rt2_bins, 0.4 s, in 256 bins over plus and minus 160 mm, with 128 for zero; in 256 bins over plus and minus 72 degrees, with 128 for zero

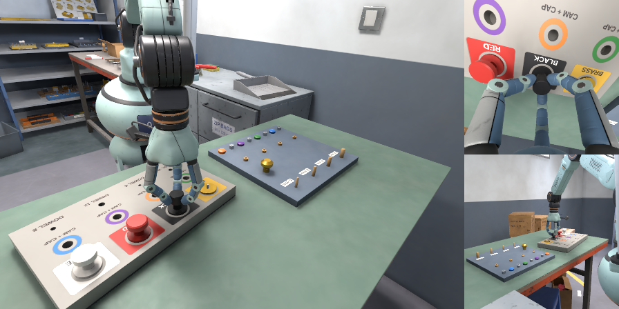R 533 -151 65, 1 0 -100, 0 100 0, 20, tips 0 -18 146, 16 9 146, -16 10 145. Base. Camera 922 -316 383, -70 53 -47, 59 81 4

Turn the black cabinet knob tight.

0 128 128 129 129 128 40 194 128 129 126 127 128 126 129 127 126 128 128 128
